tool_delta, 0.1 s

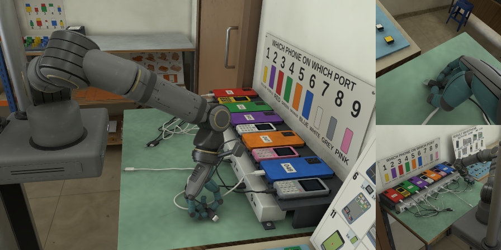R 58 493 513, 42 89 -18, -82 29 -50, 6, tips 15 26 90, 15 52 91, 5 37 62. Base. Camera 502, 1 46 89, 100 -1 0

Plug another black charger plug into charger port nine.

R502503496511499505499t500501500i500499500m499500501 B500500500
